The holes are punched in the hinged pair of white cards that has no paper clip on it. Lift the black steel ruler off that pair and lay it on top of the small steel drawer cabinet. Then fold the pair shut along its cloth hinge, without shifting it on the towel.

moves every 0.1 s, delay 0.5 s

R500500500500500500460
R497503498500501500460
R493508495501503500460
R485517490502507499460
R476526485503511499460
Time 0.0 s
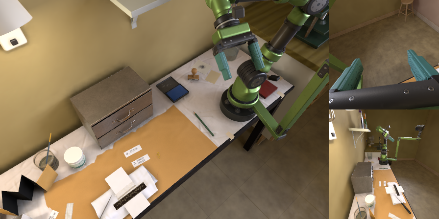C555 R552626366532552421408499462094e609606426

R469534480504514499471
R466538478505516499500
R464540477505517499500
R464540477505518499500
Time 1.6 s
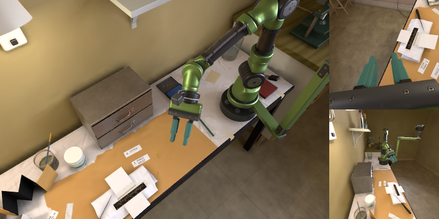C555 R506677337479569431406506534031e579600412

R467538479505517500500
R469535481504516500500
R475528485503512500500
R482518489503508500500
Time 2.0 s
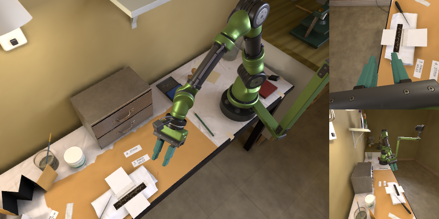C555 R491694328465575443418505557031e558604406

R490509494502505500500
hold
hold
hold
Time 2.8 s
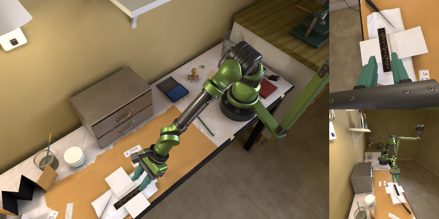C555 R474713318453580462438500578031e551619374

R500523500
R500520500
R500515499
R500511499
R500508500
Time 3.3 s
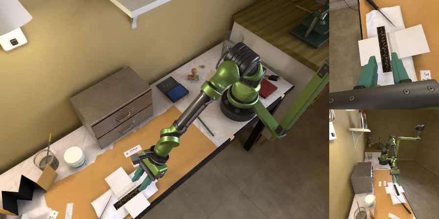C555 R474717318453580462438500578031e550620374

R500504500
R500502500
hold
hold
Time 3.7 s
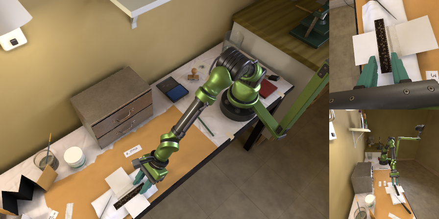C555 R474725318453580462437500578031e545623373

R500500500500500500497
hold
hold
R500501500500500500508
hold
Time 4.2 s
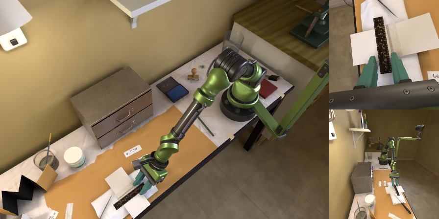C555 R473726318453579462437500578031e543625373

R500500500500500500497
hold
hold
R500501500500500500508
hold
R500500500500500500497
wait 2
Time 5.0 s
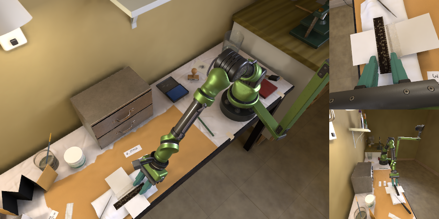C555 R473726318452579462437500578029e543624373

R500501500
R500500500
R500496500
R500489500
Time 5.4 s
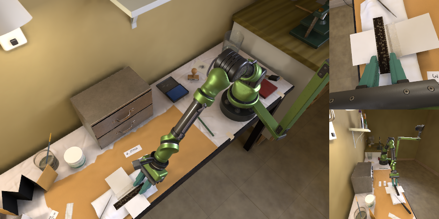C555 R473726318452579462437500578027e543625373

R500480499
R500471501
R497461509500503500500
R495455518500506500500
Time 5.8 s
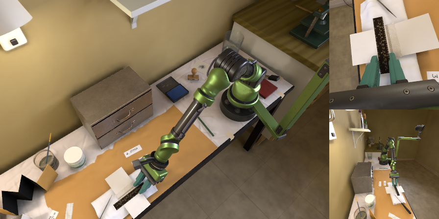C555 R473726318452579462437500578023e543624373

R492454525500508500500
R491456531500510500500
R490457534500511499500
R490458535500511499500e522490506
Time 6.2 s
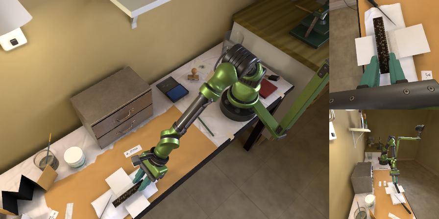C555 R473716319452579462438500578023e548621374

R489461537500511500500
R488465540500512500500
R486470545501513500500
R486475548501513500500
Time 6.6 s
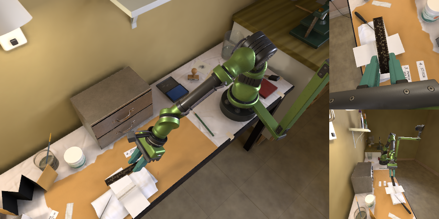C555 R470697330448579469448500586023e560613377

R486482551500512500500
R486488553500512500500
R485493554501513500500
R485497553501512500500
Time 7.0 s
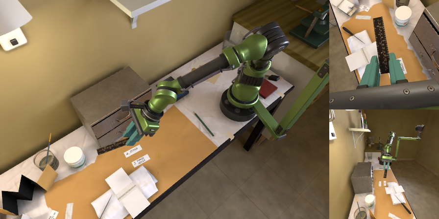C555 R466681347444580478464501593023e567609381

R486500551500511500500e491504495
R488501546500510500500e491506491
R491501532500507500500e492505494
R494500520500505500500e494502499
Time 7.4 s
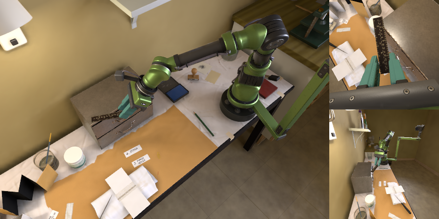C555 R460674369441580489481500598023e568607386

R498500509
hold
R500500500
hold
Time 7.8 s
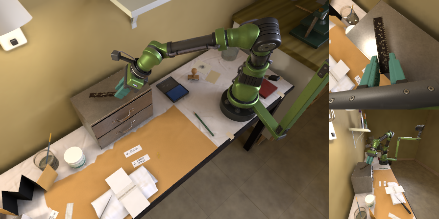C555 R454674389440580498497500600023e565608385

R500501500
R500506499
R501512499
R501515498
R501515499
R500512499
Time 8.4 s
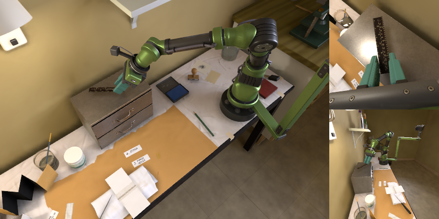C555 R453674393440580500500500600023e563608385

R500508500500500500512
R500505500
hold
hold
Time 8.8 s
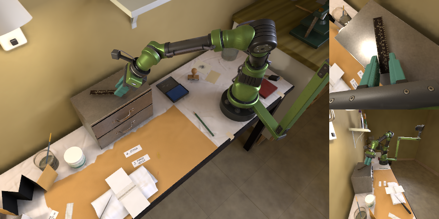C555 R454678392440580500500500600023e562609384

hold
hold
R501495501501500500500
R501489500501499500500
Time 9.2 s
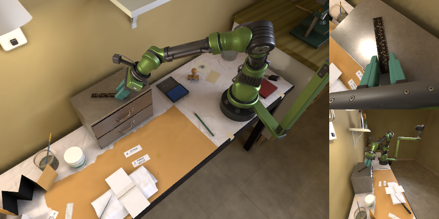C555 R454682392440580500500500600023e561609384

R504479494502494500500
R506474489504489499540
R505480483505486499540
R502490480506484499540
R499498477506483499540
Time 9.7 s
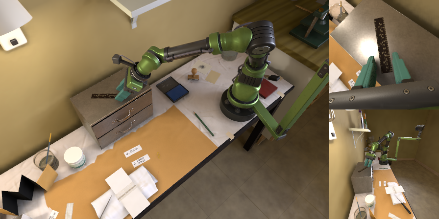C555 R454681392440580500500500600035e561609384

R498502477506483498540
R498504477506483498537
R498504477506482499500
R498504477506482499500
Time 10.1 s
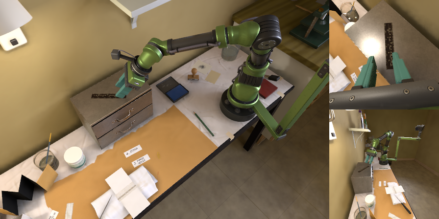C555 R456672388441581496486495599035e565607387

R498504477506483499500
R498504477506483499500
R498504477506483499500
R498504477506483499500
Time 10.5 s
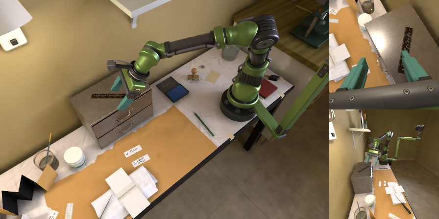C555 R455672378445583489462487591078e563608387

R499504477506483499500
R499504478506483499500
R498505479506483498500
R498507479507483498500
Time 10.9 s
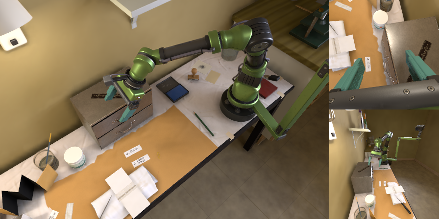C555 R454674368450585483439480577086e559609386

R499508481506483499500
R499509482506483499500
R499511483506483499500
R499513484506483499500
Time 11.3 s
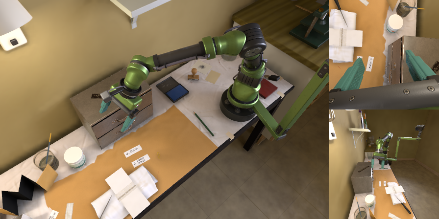C555 R454676359457588479422475557086e554612383

R499514485506482499500
R499516486506482499500
R500518487506483499500
R500519488506483499500
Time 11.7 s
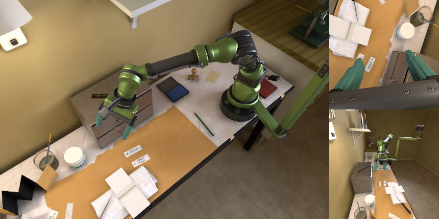C555 R453679350464591478410472533086e548616381

R500519488506483499500
R499519489506483499500
R500519489506483498500
R500519489506483498500
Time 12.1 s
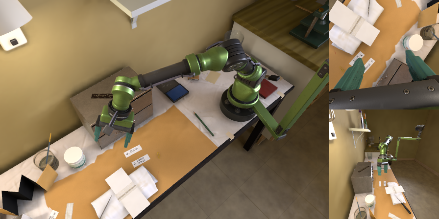C555 R452685344472593478404472505086e543621378

R499519488506483499500
R499519488506483499500
R499519489506483499500
R499524491506485499500
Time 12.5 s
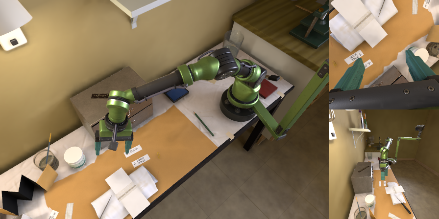C555 R452693339479596481406475478086e537627376

R499529493505488499500
R499530496503492500500
R498527498501495500500
R499522498501497500500
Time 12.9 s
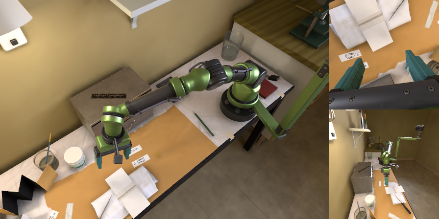C555 R452702333486598485414480453086e531636373

R499516499501498500500
R500509499
hold
hold
